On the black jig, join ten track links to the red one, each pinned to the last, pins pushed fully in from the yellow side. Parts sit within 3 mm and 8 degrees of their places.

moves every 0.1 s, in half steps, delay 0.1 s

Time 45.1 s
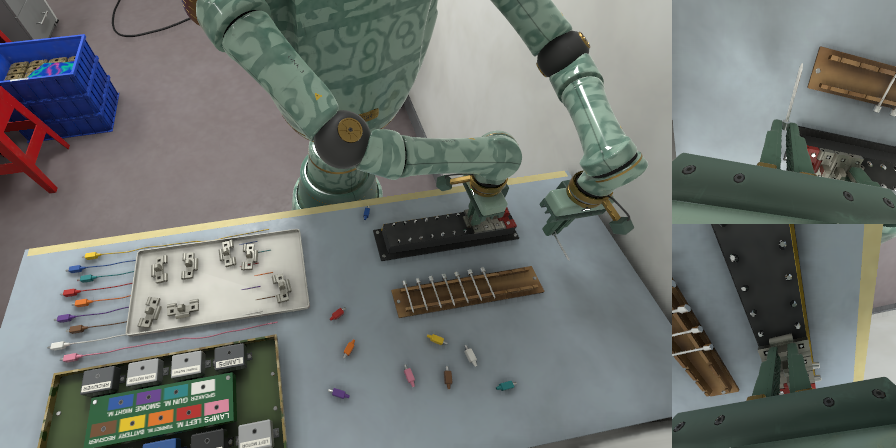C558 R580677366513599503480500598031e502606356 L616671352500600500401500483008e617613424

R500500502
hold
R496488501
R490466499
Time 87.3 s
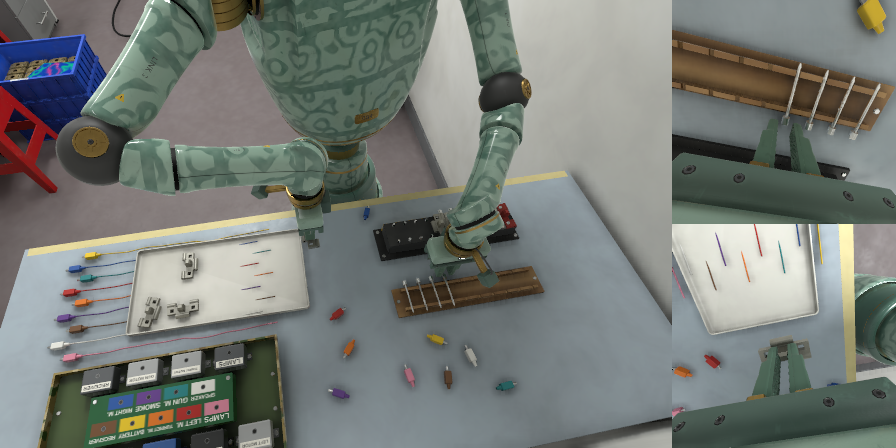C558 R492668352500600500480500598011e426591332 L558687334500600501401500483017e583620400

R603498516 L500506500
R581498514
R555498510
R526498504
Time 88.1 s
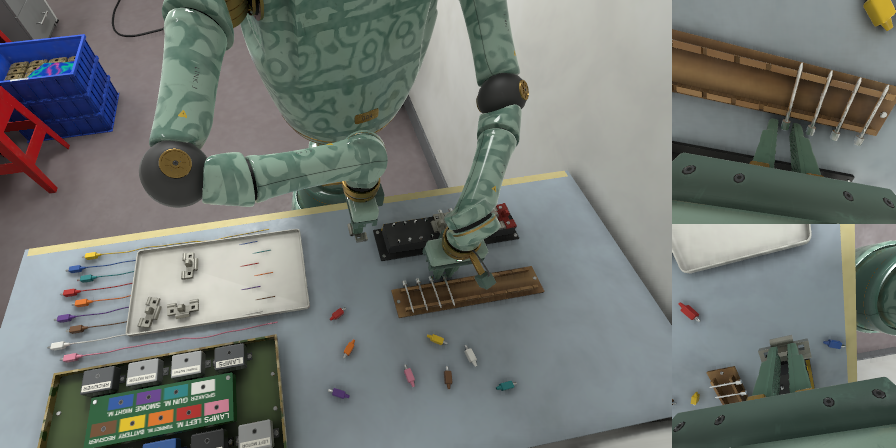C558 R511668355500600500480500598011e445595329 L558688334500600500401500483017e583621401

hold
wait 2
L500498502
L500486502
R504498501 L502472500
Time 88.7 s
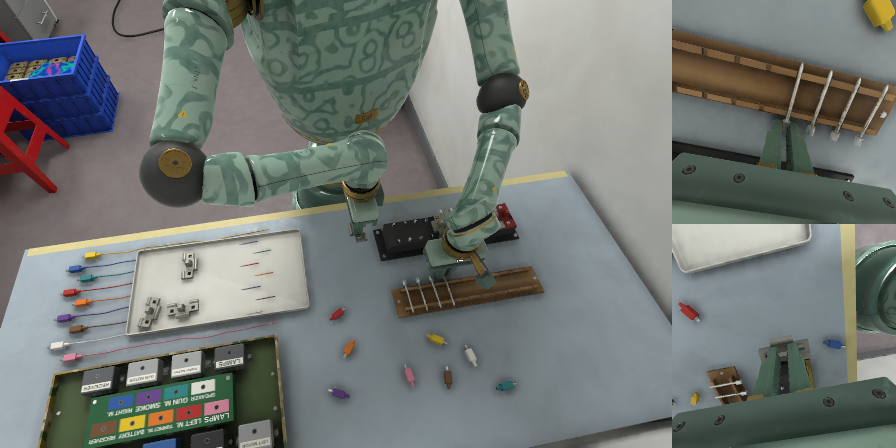C558 R511668355500600500479500598011e445595329 L558687334500600500401500483008e584620401

R522498504 L513452499
R546498508 L529442501
R575500513 L560452501
R597500515 L588466502
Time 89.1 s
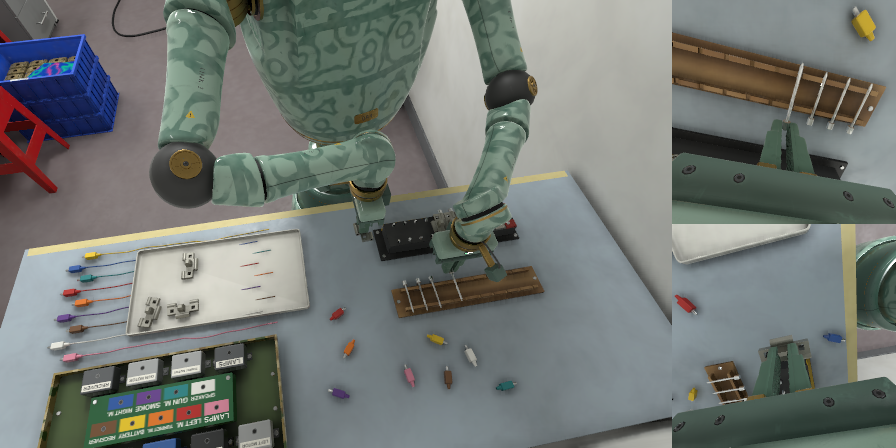C558 R518668356500600500480500598011e455596330 L562677334500600500401500483008e591618402

R610500516 L595474501
R613498519499502498500 L586480501
R607502517 L564484500
R593510516 L541488500
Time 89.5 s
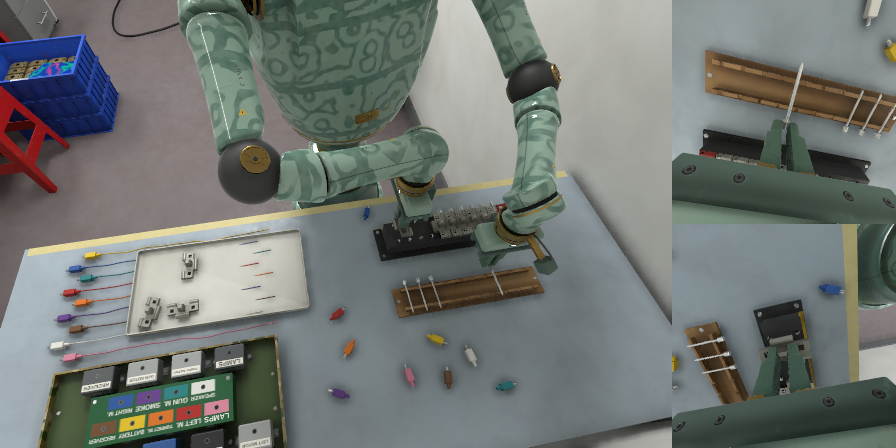C558 R542668359500600500480500598011e478598335 L582672334500600500401500483008e599614404

R562520510 L522494502
R532526504
R510518501
R500506500
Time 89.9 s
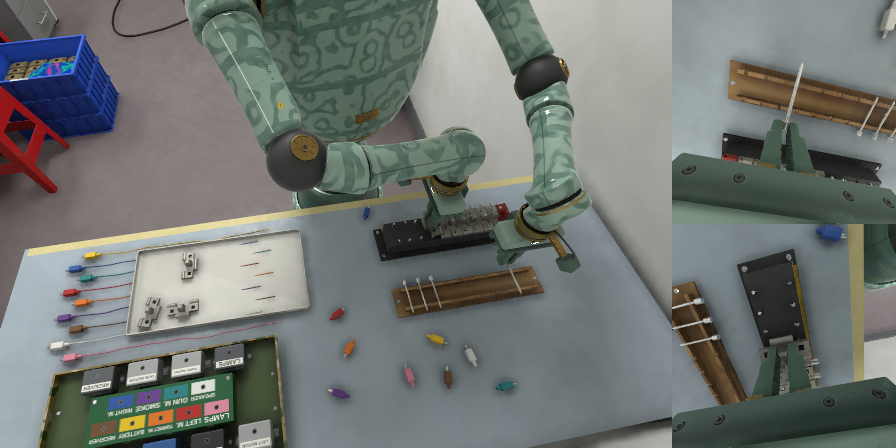C558 R554673361500600500480500598011e486601340 L586671334500600500401500483008e601614405

hold
hold
R500502502
R499506504
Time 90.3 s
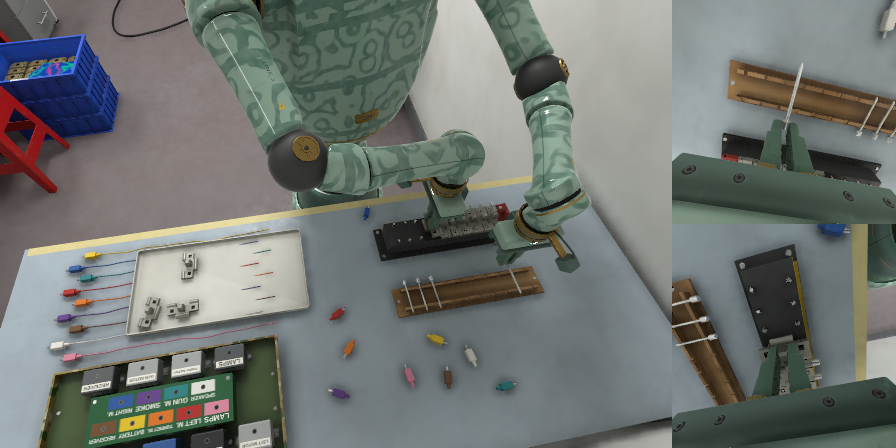C558 R554673361501600500480500598011e486601340 L586671334500600500401500483008e601614405

R500510502
R500514500
R500514502
R498510501
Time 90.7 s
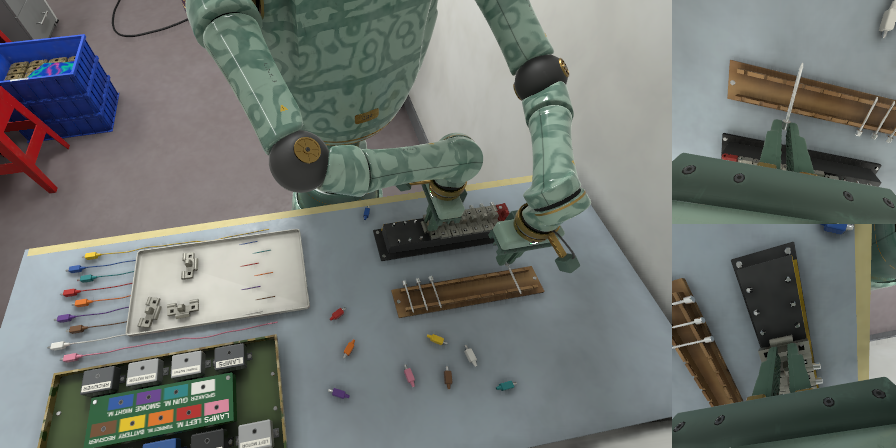C558 R554676362500600500480500598011e486603341 L586671334500600500401500483008e601614405

hold
R500500500
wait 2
R500500500500500500523
hold
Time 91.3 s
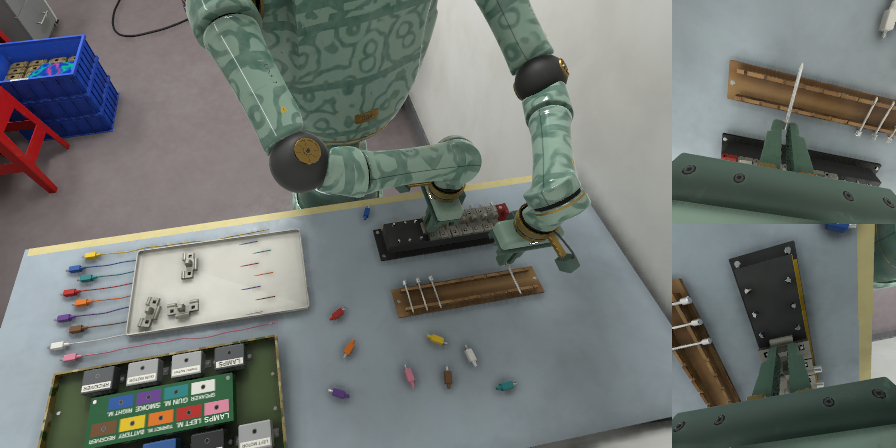C558 R554677362500600500480500598011e486603341 L586671334500600500401500483008e600614405

hold
hold
R496488501
R492466500
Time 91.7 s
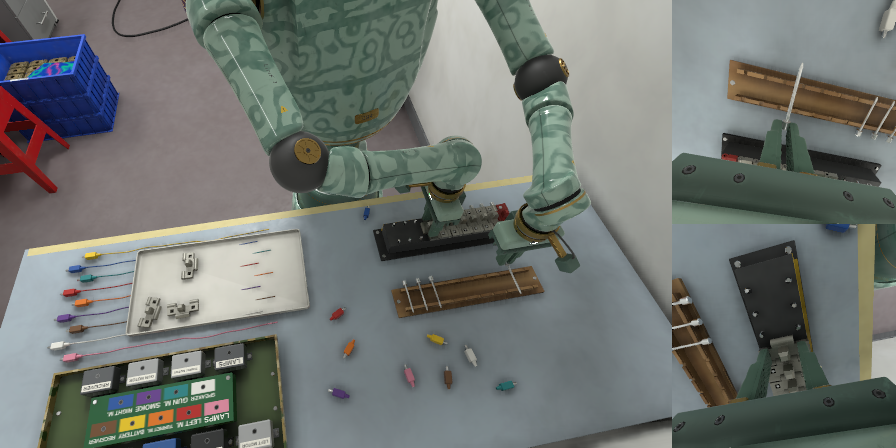C558 R554677362500600500480500598034e486602341 L586671334500600500401500483008e600614405

R469456490
R434462477500498500500e435482463
R405478468500490502500 L491500510
R392492464501480502500 L476500529
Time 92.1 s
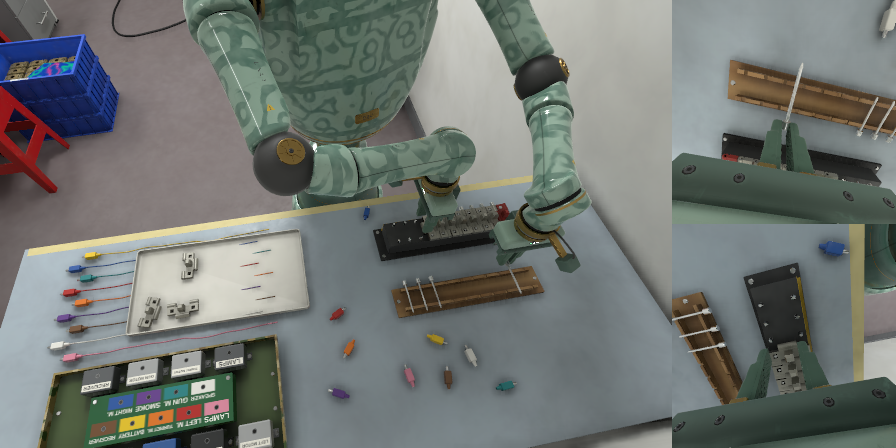C558 R544669358501600500479501598034e473598334 L586671334500600500401500483008e601614405

R386498463501470504500 L462500552
R384500462499460506500 L448500575500500500500
R384500462499456506500 L435502593
R382500462499454506500 L427504599
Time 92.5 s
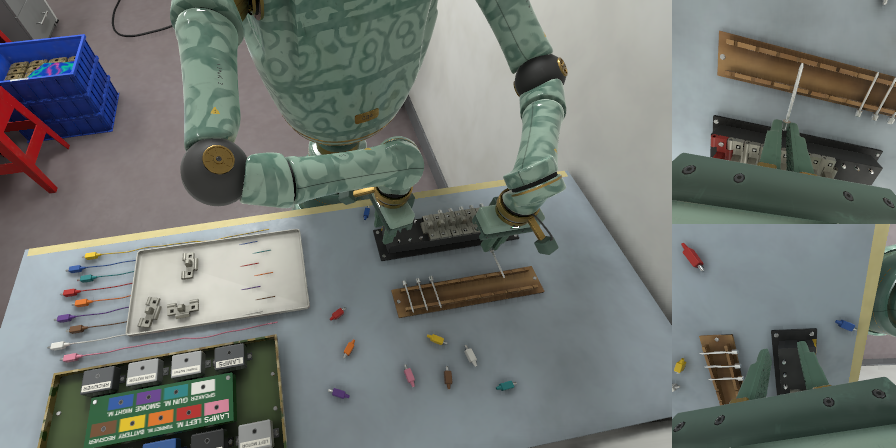C558 R519668350499600499455501589034e451591328 L576671347501600499402501483008e606619416

R382502460499454506500 L425502601
R384502460499454506500 L427502599e506524543
R384500460499454506500 L431504600
R386500463497454505500 L433508602500500500500
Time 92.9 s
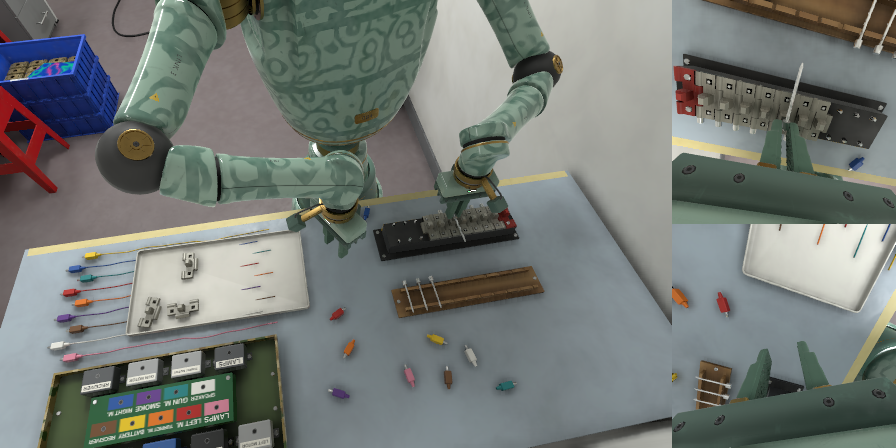C558 R494669341497600496427500568034e428583330 L560672369500600499402500483008e607624425

R384500462497454505500 L445518593
R384500462497454503500 L467532574
R386500461497454503500 L486538548
R386500461497456503500 L495534519e489518528
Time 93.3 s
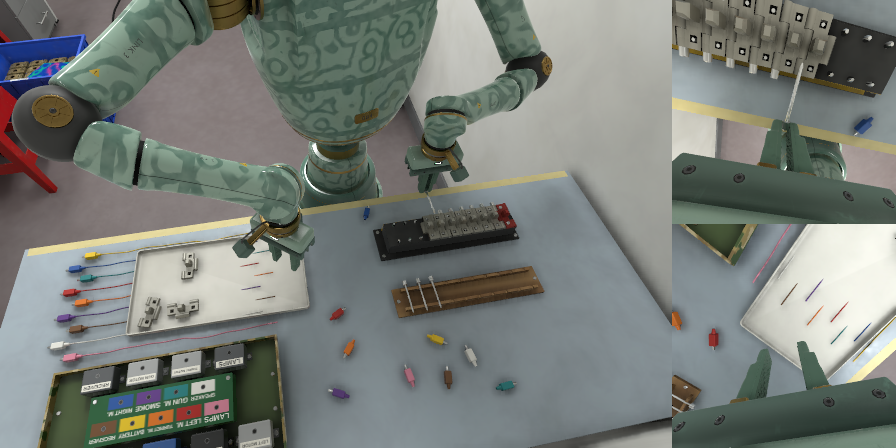C558 R469669332498600492408501539034e405576340 L551677387500600499402500483008e607628434

R386500463497456503500 L499524504
R386502463497454503500
R388502463495454503500
R388500463496456501500 L500500500
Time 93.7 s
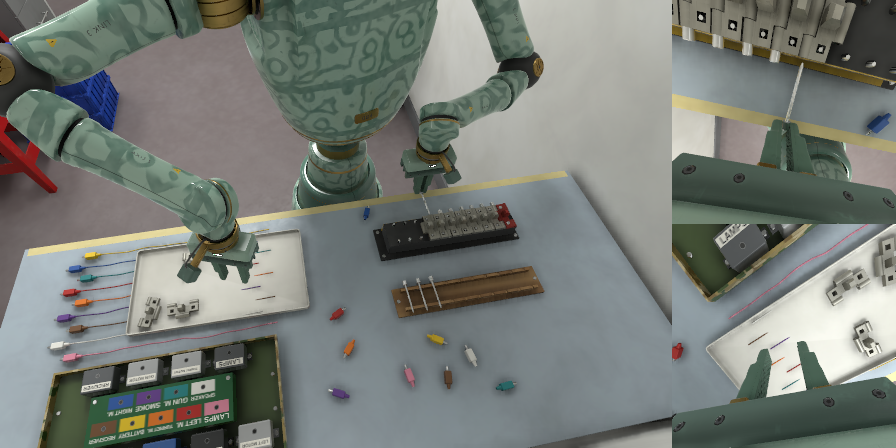C558 R444669323500599489400501506034e388573357 L550681388500600499402500483008e605630436

R395508467498462501500
R407526470498472501500
R432540476498482501500
R464544487500490502500
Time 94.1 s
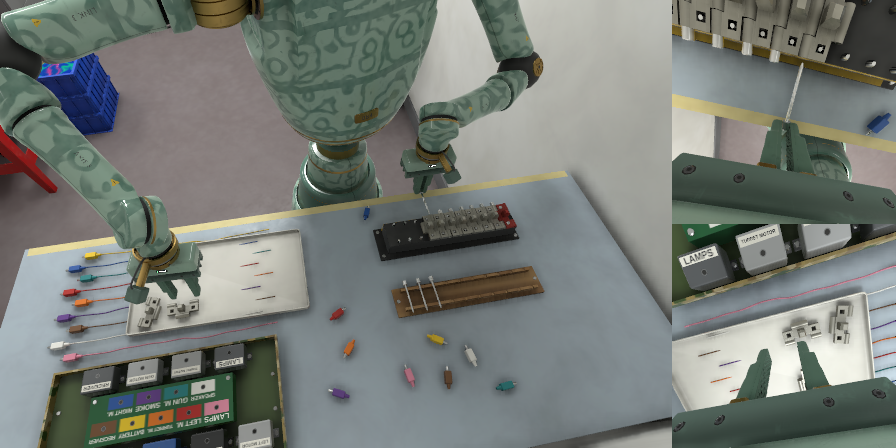C558 R423673315503599487402501481034e383574365 L550681388500600499402500483008e605630436

R489534495500496502500
R498516500
hold
hold
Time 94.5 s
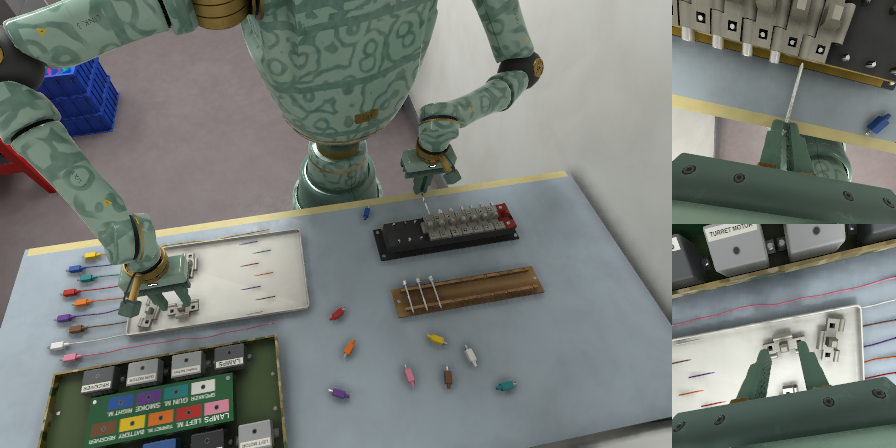C558 R420679314503599487402500478034e385574362 L550681388500600499402500483008e605630436

hold
hold
hold
R502498500
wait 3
R500514502
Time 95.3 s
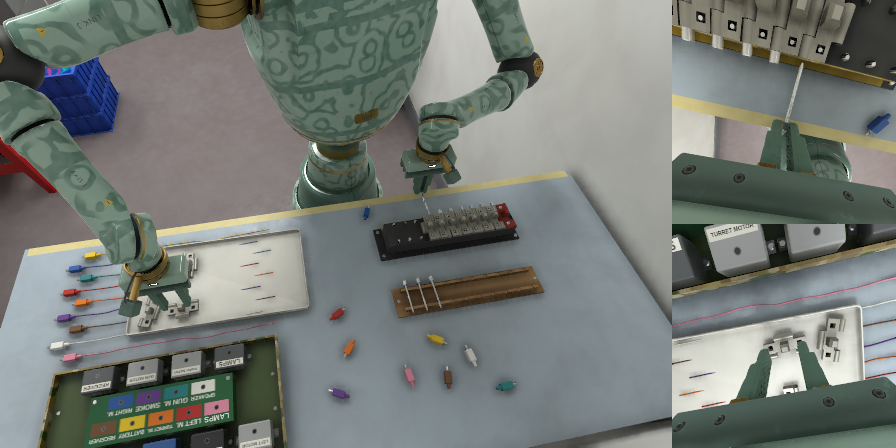C558 R420679314503599487402500478034e385574362 L550681388500600499402500483008e605630436

R500530502 L502500500
R500534500 L503500497
R500526500 L501498494
R500514502 L502498492
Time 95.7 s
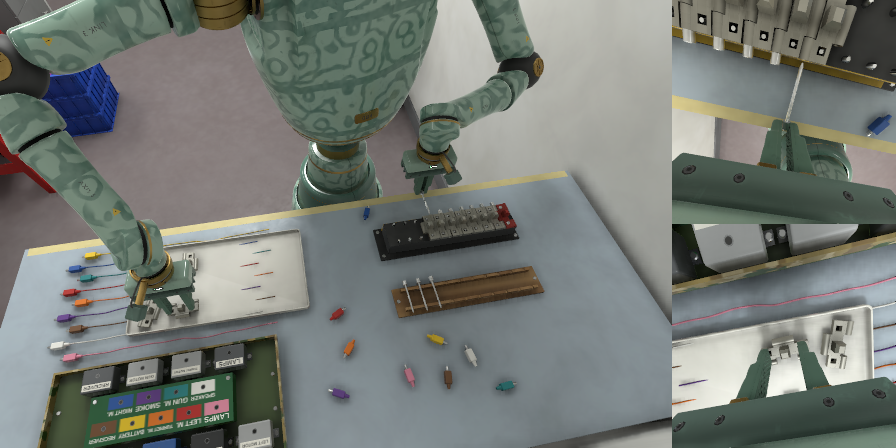C558 R420686314503599487402500478034e388576358 L551681387500600500402500483008e605630435

L502500492
hold
hold
hold
R500484500 L502498484
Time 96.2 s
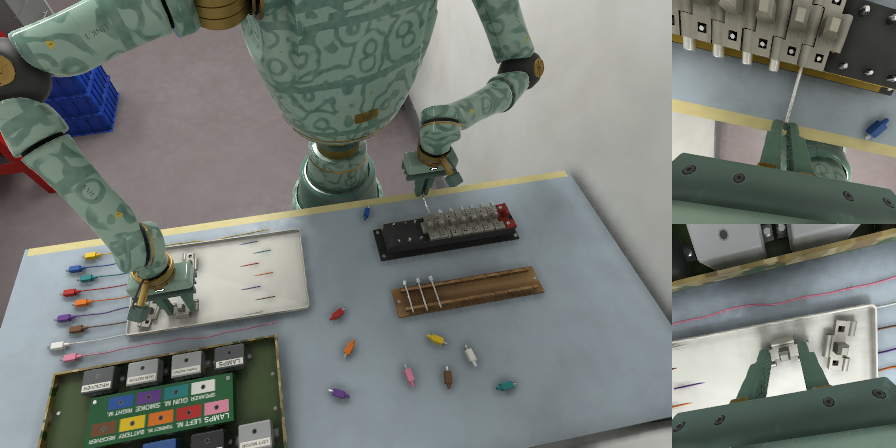C558 R420686314503599487402500478034e388576357 L551681386500600499402500483008e605630435

R500468500 L506498468
R500464500 L508498461
R500470500 L507500458
R500482500 L507498458
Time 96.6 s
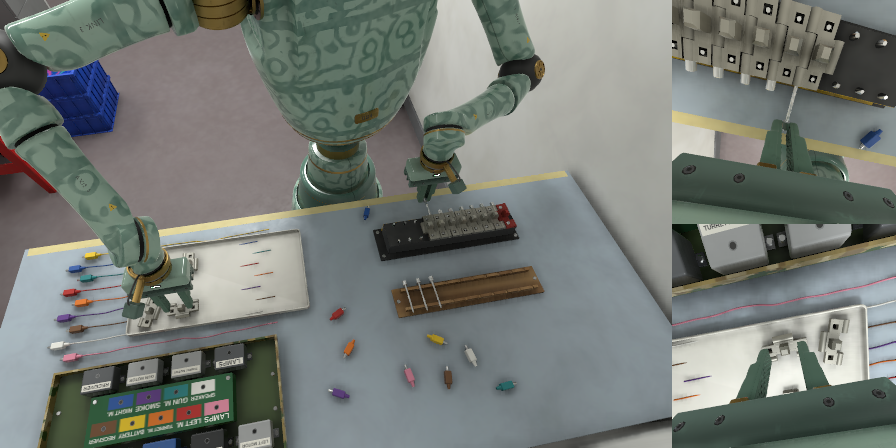C558 R420681314503599487402500478034e386575361 L552681381500600500402500483008e604629431

L508498461
L505498472
L502500484
L500500494
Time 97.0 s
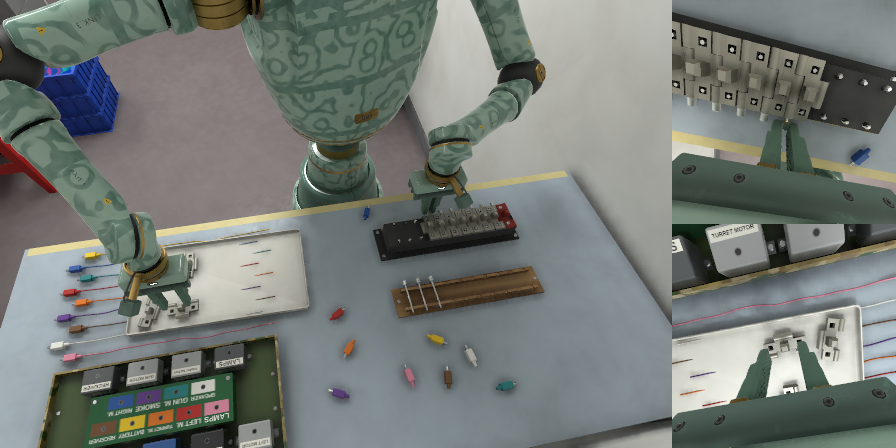C558 R420679314503599487402500478034e385574362 L553681372500600500402500483008e602628425

L500498498
hold
hold
L500500500500500500510
L500500500500500500509
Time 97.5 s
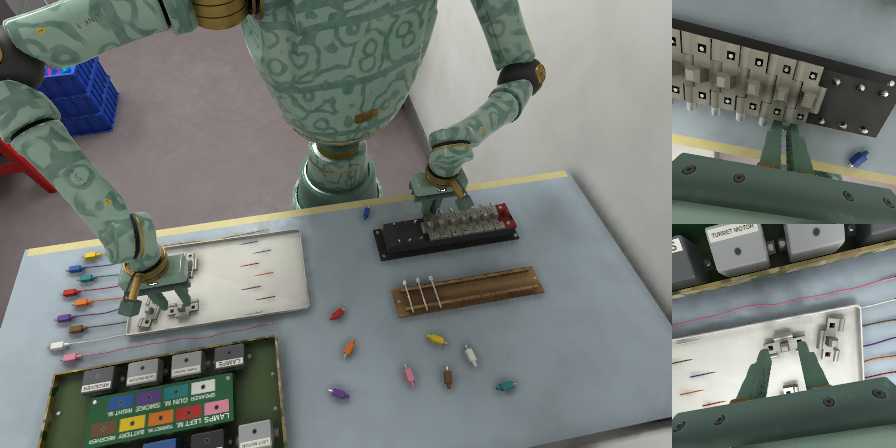C558 R420679314503599487402500478034e385574362 L553681371500600500401500483008e602628425

hold
hold
R500508502500502500500 L500486502
R500524502 L499466504
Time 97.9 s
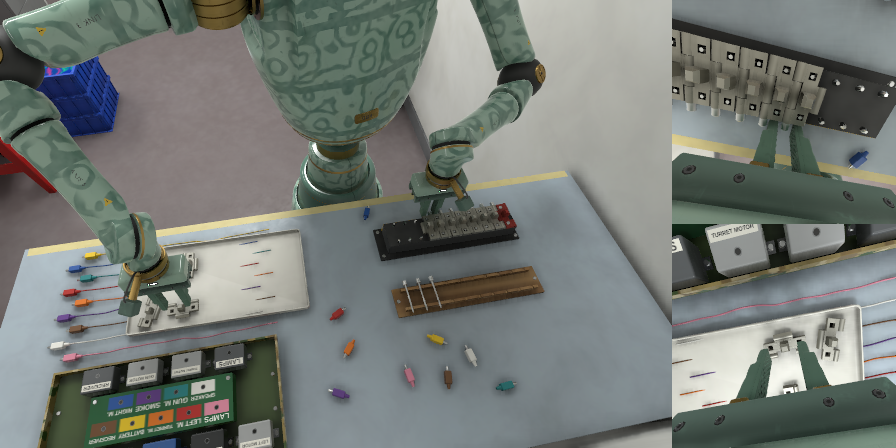C558 R420679314503599487402500478034e385574362 L553681371500600500401500483017e603627425

R500534500498500500500 L498454483e502486476
R500530500 L495454445
R500520500 L492466409
R500510500 L490484386
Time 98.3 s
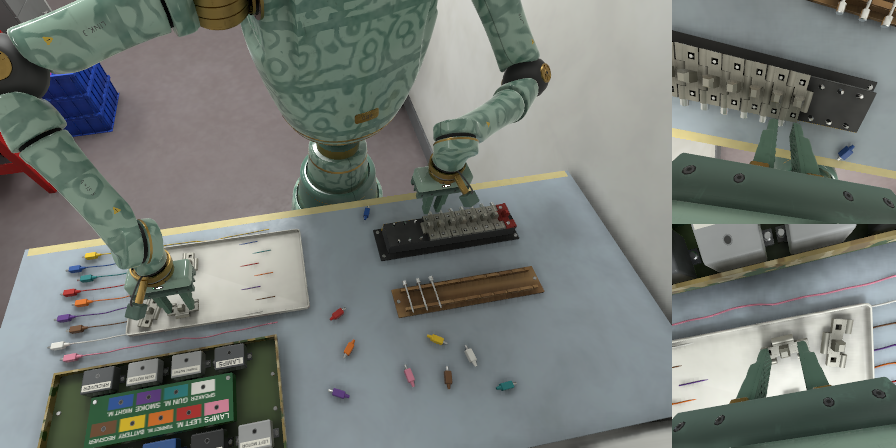C558 R420686315503599486402500479034e388576358 L553672363500600500401500483017e600623415

L490504378
L492520378500500502500
R500498500 L494542403
L497566446
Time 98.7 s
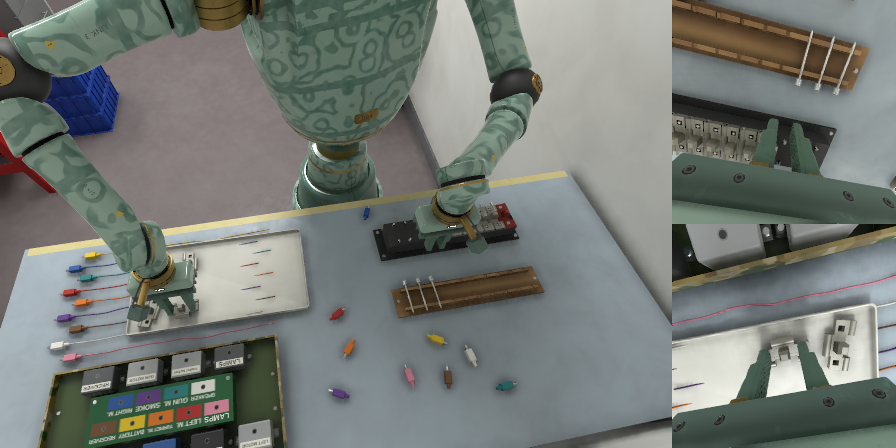C558 R420686315503599486402500479034e388576358 L551673340500600501401500483017e588619402

L499570479
L501556494
L500534500
hold
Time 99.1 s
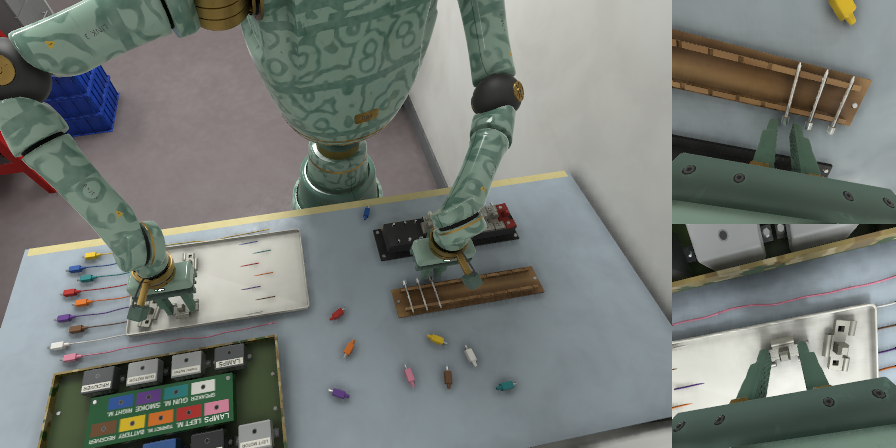C558 R420686314503599486402500479034e388576358 L551687333500600501401500483017e579620398

L500502500
L502500500
hold
hold
R500498500500500500466 L500500500500500500483
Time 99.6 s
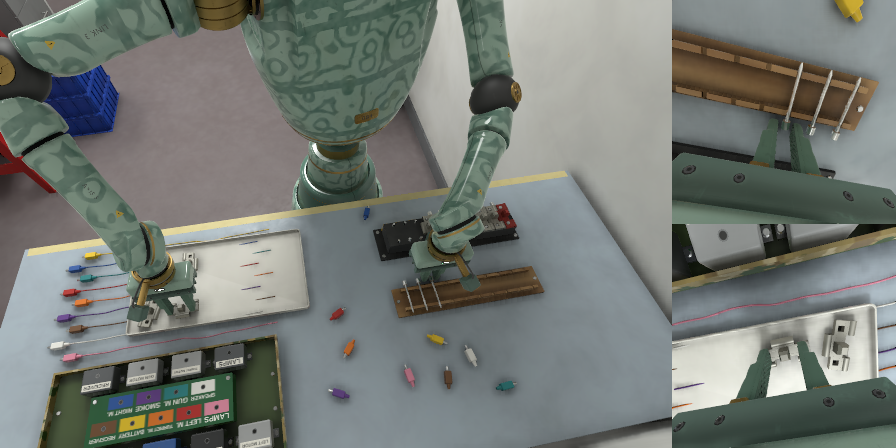C558 R420686314503599486402500479034e388576358 L551688333500600500401500483017e579620399

hold
hold
hold
R500488502 L500490502
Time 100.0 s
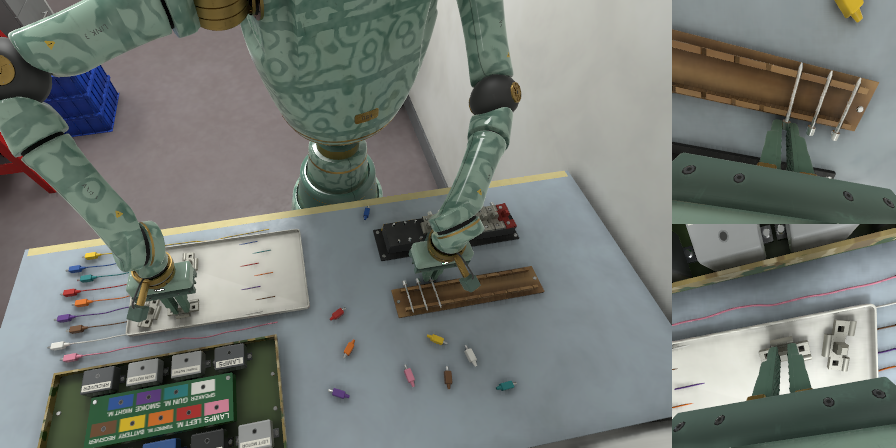C558 R420686314503599486402500479011e388576358 L551688333500600500401500483008e579620398

R500466502 L500478502
R505436503500502500500 L510460501
R516412508500506500500 L524444502
R545418518500514500500 L549446502
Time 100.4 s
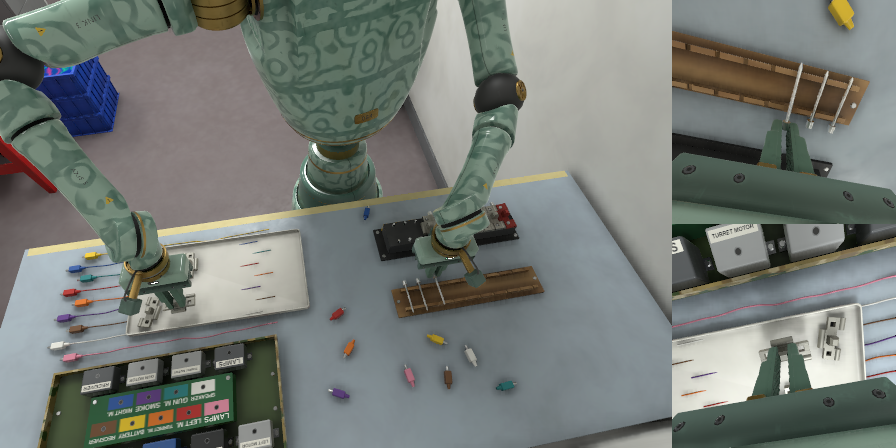C558 R421676315503599486402500480011e385574362 L552681333500600500401500483008e581619399

R582450527500526498500 L582460502
R605480533500538500500 L599474500
R614494537500544500500 L599480500
R616498540500546498500 L582482502
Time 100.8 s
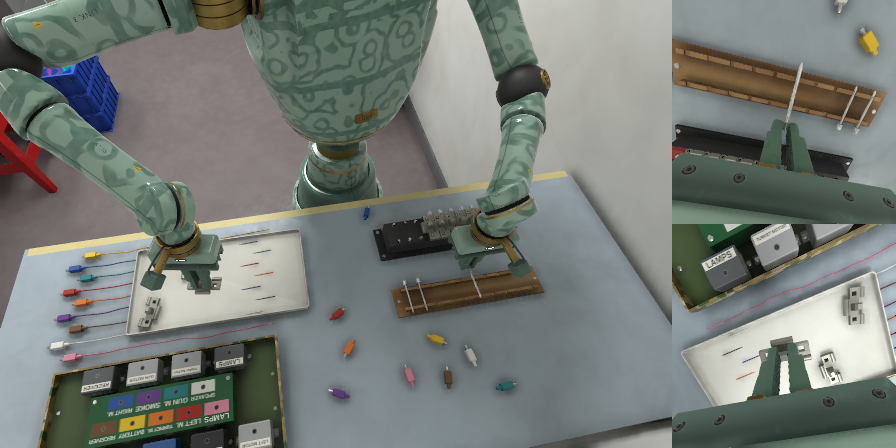C558 R442667322499599485400499506011e388574358 L572673333499600500401499483008e595615402

R616498540500546498500 L559486503
R616500540499548498500 L535494501
R616500540499548498500 L515498500
R614500539500546498500
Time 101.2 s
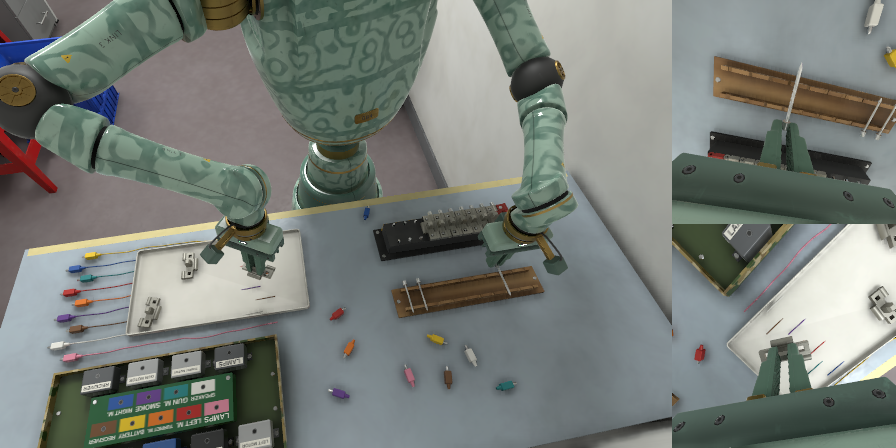C558 R467667331494599487409500541011e406579340 L581671333500600500401500483008e598614403

R613500541500546498500
R615500544500548498500
R615498542499548498500
R613498541499546498500
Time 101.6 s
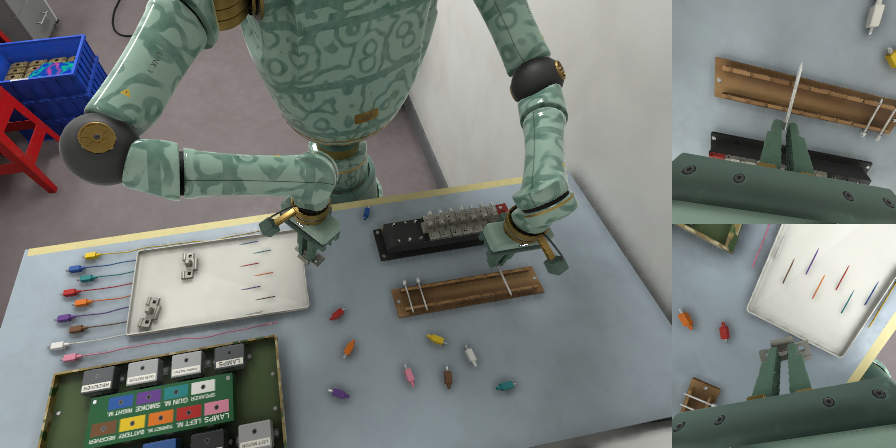C558 R489667339490599490426500567011e424586331 L581671333500600500401500483008e598614403

R613500541500546498500
R613500541500548498500
R615498544499548498500
R613498543499542498500e618518516
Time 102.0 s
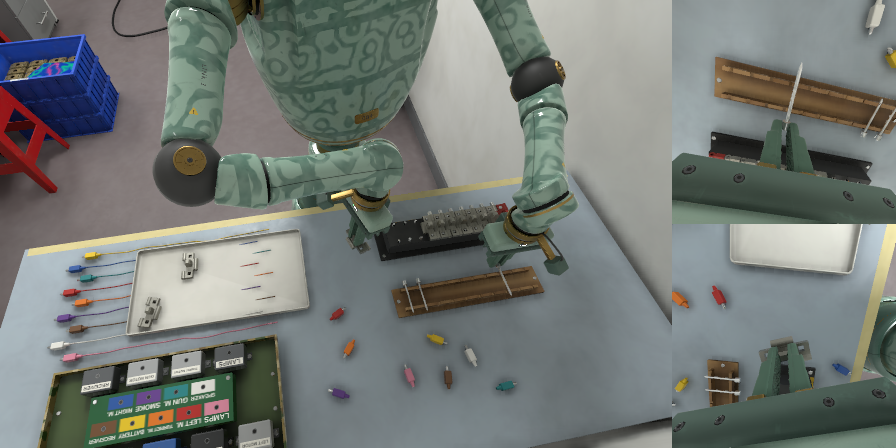C558 R517667349487599494459500591011e457595329 L581671333500600500401500483008e598614403

R611498541498538500500
R610500538499528498500
R604506537500516498500
R580514527
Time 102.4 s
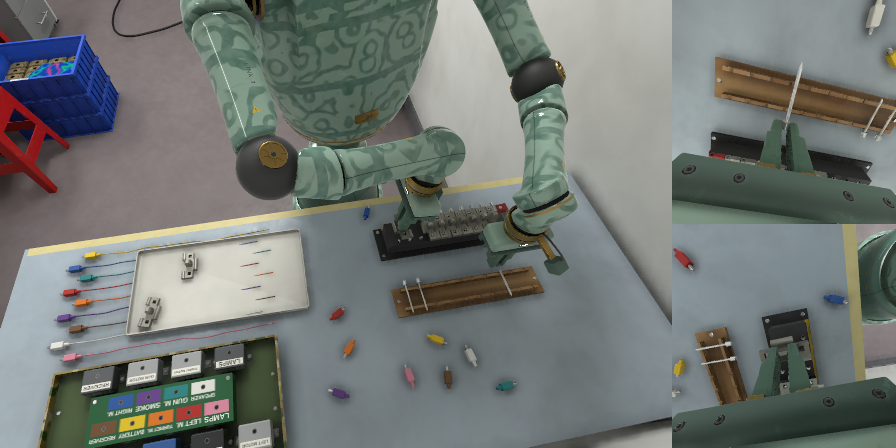C558 R538667357486599497479500598011e476598334 L581671333500600500401500483008e599614403

R547524516499502498500e545506526
R519524505e520500511
hold
R499502498
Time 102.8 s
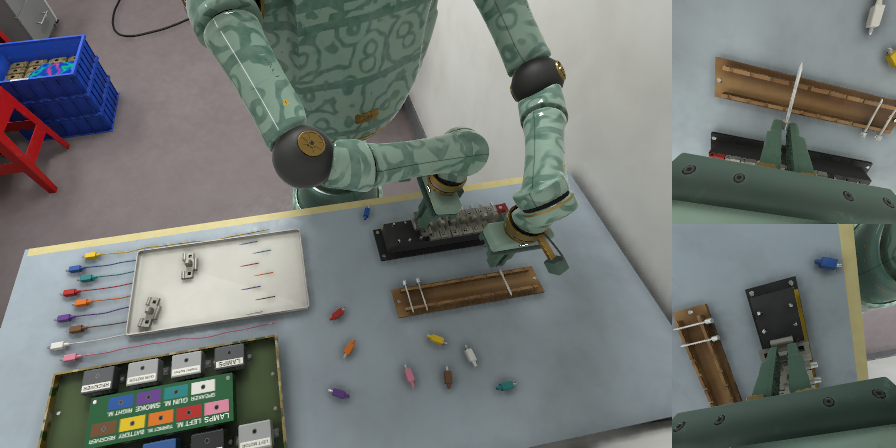C558 R547672361486599497481500598011e488599340 L581671333500600500401500483008e599614403

hold
hold
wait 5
R498506501500498500500
R496514501
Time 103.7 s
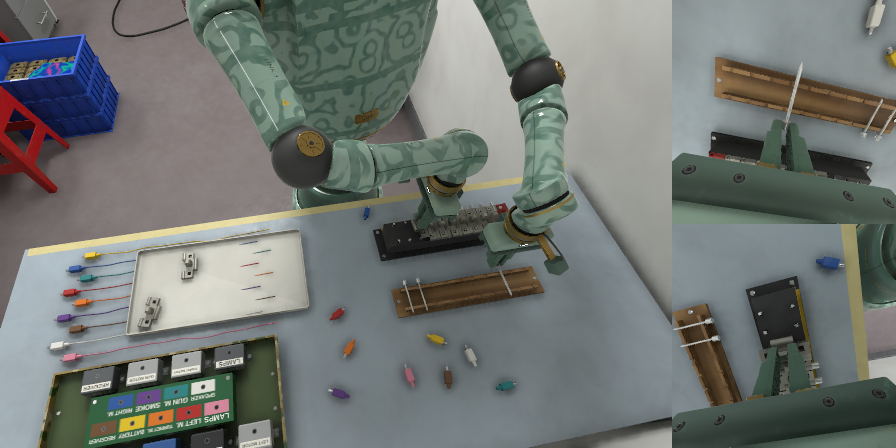C558 R547673361486599497480500598011e488599340 L581671333500600500401500483008e599614403

R498516500
R500514500
R500514502
R498512501
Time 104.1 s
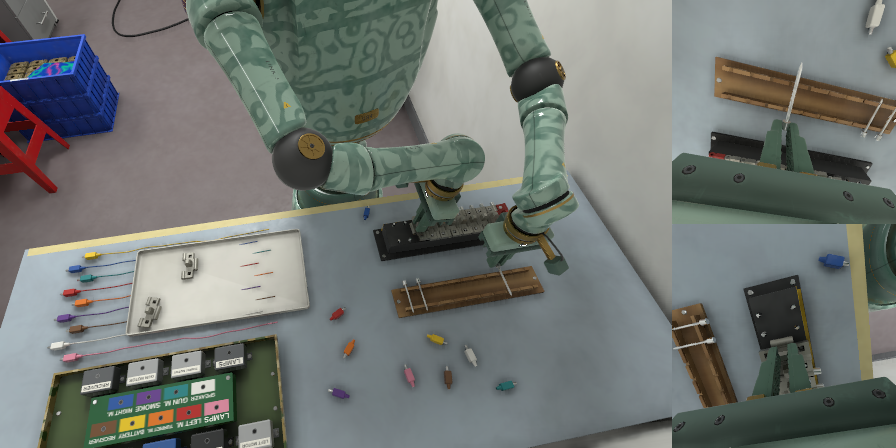C558 R547676360486599497480500598011e488601341 L581671333500600500401500483008e599614403

hold
hold
R498502500500500500523
hold
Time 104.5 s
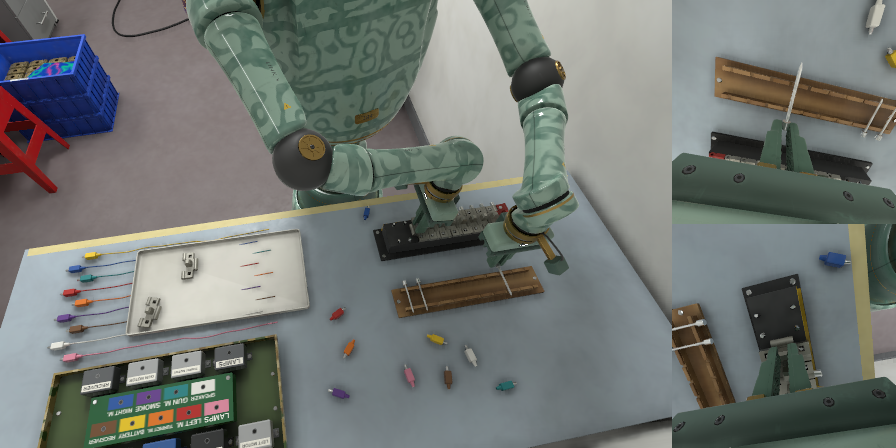C558 R547677360487599498480500598031e487602341 L581671333500600500401500483008e599614403

hold
hold
R500496502
R494478500
R482460497
